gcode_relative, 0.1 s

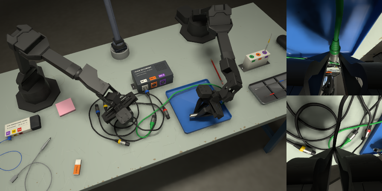R 464 -142 84, 24 32 -92, -11 95 30, 5. L 549 120 48, -16 -64 -75, 96 -27 3, 18. Camera 974 -283 943, -56 22 -80, 45 89 -6

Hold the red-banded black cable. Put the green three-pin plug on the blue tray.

T1 G91 G1 X0.0 Y0.0 Z0.0 A0.0 B0.0 C0.0 S0.0
T2 G91 G1 X-1.6 Y-3.9 Z-5.6 A0.3 B0.1 C-0.5 S7.7
